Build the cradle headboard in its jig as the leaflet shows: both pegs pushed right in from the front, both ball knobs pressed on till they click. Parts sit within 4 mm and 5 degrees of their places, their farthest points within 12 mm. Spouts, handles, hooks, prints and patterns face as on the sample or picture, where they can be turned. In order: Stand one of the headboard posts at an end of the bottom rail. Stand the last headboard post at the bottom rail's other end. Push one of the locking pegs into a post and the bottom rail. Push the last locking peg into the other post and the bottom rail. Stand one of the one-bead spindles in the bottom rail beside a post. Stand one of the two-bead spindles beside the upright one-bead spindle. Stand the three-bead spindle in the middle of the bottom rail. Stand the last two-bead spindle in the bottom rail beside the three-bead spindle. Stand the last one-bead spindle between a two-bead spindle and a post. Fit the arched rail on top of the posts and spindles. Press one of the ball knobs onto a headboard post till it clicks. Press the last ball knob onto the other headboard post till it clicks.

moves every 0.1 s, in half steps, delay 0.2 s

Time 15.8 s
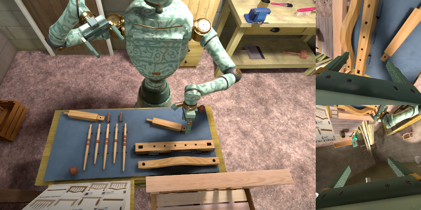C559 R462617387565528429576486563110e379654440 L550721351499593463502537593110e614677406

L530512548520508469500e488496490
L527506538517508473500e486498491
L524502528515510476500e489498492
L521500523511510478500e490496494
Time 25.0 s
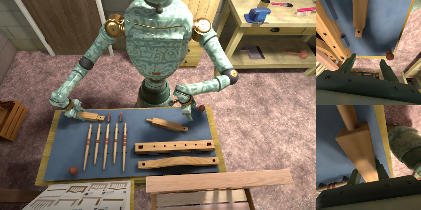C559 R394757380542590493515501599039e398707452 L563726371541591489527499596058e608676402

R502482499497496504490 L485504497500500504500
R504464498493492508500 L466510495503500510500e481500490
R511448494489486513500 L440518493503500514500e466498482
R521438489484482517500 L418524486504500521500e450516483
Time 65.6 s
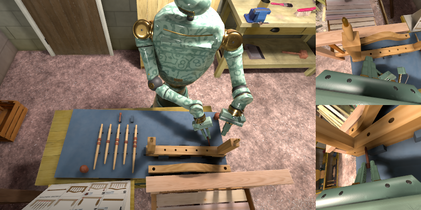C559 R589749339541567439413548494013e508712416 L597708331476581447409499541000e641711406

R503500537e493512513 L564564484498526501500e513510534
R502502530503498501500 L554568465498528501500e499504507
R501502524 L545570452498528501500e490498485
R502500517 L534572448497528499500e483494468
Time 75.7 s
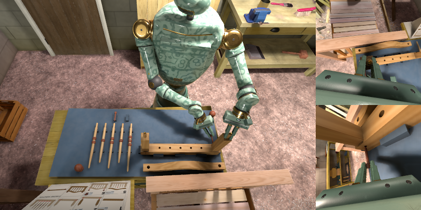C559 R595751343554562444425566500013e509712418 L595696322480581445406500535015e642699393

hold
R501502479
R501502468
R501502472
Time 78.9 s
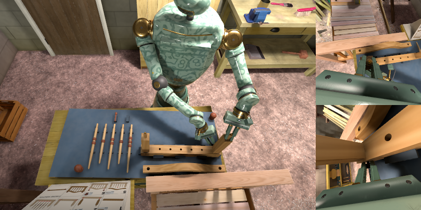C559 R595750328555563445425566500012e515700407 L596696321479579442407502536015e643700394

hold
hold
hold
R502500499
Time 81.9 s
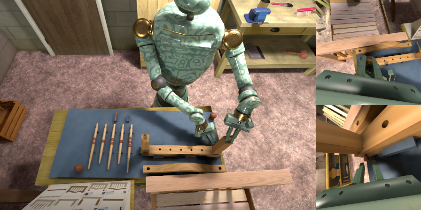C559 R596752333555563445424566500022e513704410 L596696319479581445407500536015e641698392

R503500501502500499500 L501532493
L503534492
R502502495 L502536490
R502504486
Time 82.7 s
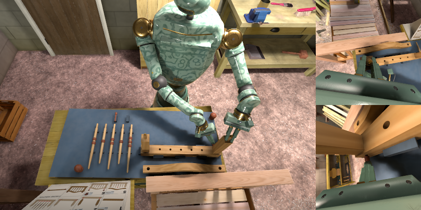C559 R597751332555563446425566500000e514702409 L596696320478579443407501537015e642699393

R495502478 L502534487
R494504489 L502520487
R496504502 L502508487
R498502505 L502504490
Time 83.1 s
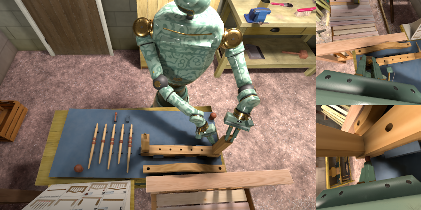C559 R597752331556564447424566500000e515701408 L596696319478580443407501537015e642699393

hold
R501498502
hold
L499500498500500500500
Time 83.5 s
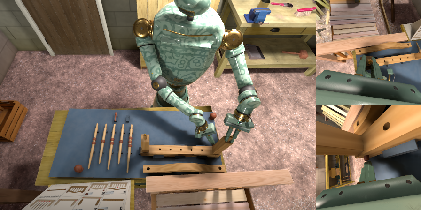C559 R596752332555564446424565500000e514702409 L596696319479580444407500536015e642698392

hold
hold
hold
hold
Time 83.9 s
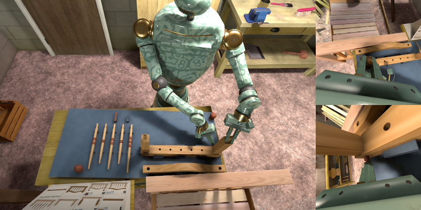C559 R596752332555564446424565500000e514702409 L595696318479580445407500536015e642698392

hold
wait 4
R500500500500502500532 L500500500500500500525
hold
hold
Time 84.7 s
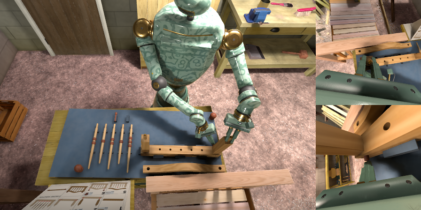C559 R596752332555564446424565501019e514702409 L595696318479580445407500536030e642698392

hold
L499498503
L501492506497500499500
R499498503 L506484511493500499500
R496490509 L507468521
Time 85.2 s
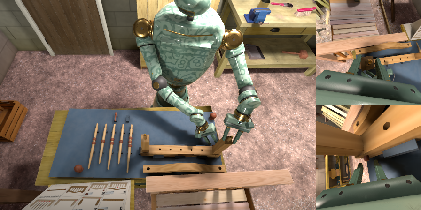C559 R596752332555564446424565501032e514702409 L595696319479580444407500536040e642698392

R491478518 L507452535
R486460530 L507446539
R481448537 L508448537
R482452534 L507458530500500500500e523468492
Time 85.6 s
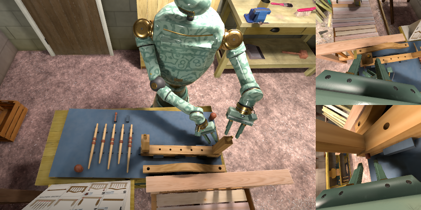C559 R595749334554564446424565501032e511705410 L597688324479579442407502536040e646695392

R487466527 L505470522e515476494
R492482515 L501484511e507484496
R498492505
hold
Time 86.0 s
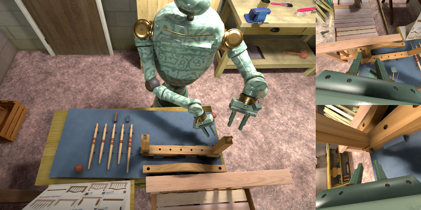C559 R592740341555564446424565501032e504710413 L598680330479578442407502536040e651688391

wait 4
R499498503
hold
hold
hold
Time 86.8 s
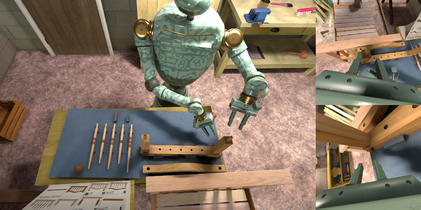C559 R592739341555564446424565501032e504710414 L598680330479579442407502536040e652687391

B502494492
B505483476
B507472459
B509463447
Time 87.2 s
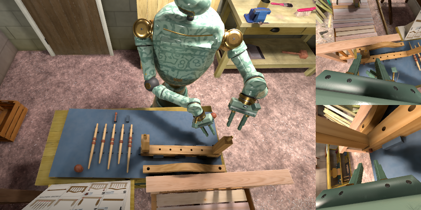C559 R589739341553564445424565502032e502710414 L595680329478578442407501538040e650687390

B509460443
B508464448
B507474461
L508498503 B504486479
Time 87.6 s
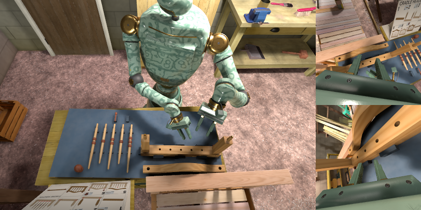C559 R550739335544564437426565514032e479710421 L554680323469579447415502552040e622688375

hold
R507500501
L504498503500500500500
hold
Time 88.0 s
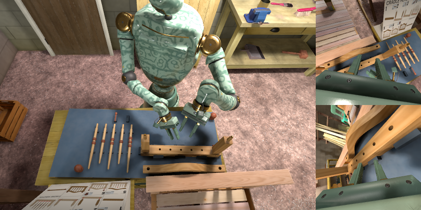C559 R537739335541564435427565518032e468710426 L541680322466579448417502556040e607687369

hold
hold
hold
hold
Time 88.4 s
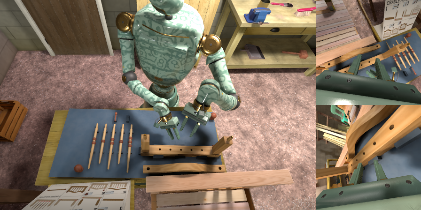C559 R537739335541564435426565518032e468710426 L541680323467579448417502556040e607687369

hold
R484498508499500503500 L486502503500502500500
R465498519501498506500 L470504502500506500500
R438498532501496511500 L445508504502510499500
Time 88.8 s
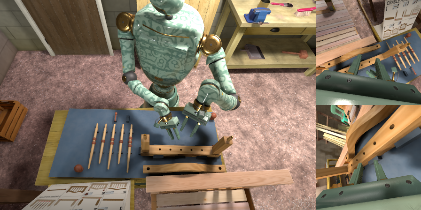C559 R537739335540564435426565518032e468710426 L541680323467579448417502556040e607687369

R417496544501496515500 L425512508504514498500e439512487
R406496549503496519500 L414514509502518499500
R404496550501496520500e420504533 L410516509502518499500
R404498550501496520500e418498534 L409516507502518499500
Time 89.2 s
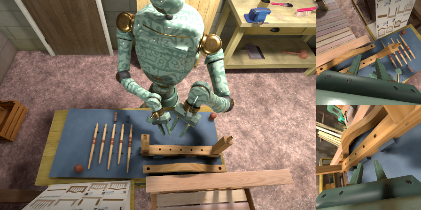C559 R522738343536568436420558517032e457713431 L528682323463580453423501564040e598688367

R404498550503496519500 L409514507502518499500
R403496551503494519500 L416514508503516501500
R402496549503494519500 L428512509503514501500e439506505
R404498550503496519500 L445508506500512500500
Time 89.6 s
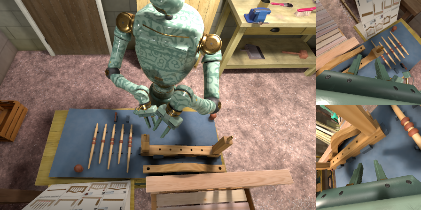C559 R501737354528573438412545514032e440714439 L507686325458581460432501574040e582690366

R404498550501496520500 L463506503500508500500
R403496551501496520500 L483502502
R402496549503496519500
R403498548503494519500e431456554 L501498502
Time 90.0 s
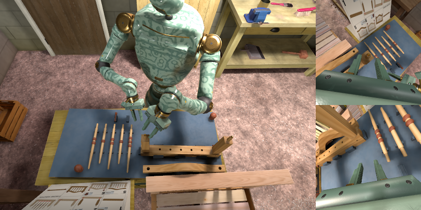C559 R477736366518578440405530511032e420709452 L496688325455582464438500579040e571691366

R403502548504494521500e436452558
R402506549502496521500e446452565
R406512549502496521500
R420528542502494521500
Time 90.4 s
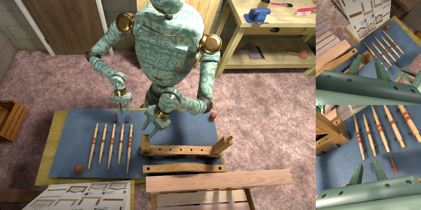C559 R458736376510581442402518508032e408701462 L496688326455582464438500579040e571691366

R437538531502494521500
R465542519501496515500
R488536506501498511500
R498520501
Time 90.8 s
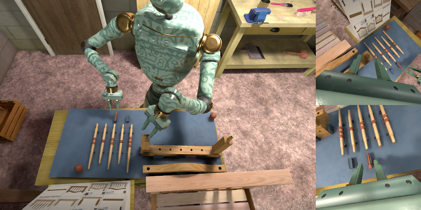C559 R441743384500582443400502504032e401694474 L496688326455582464438500578040e571691366

hold
hold
hold
hold
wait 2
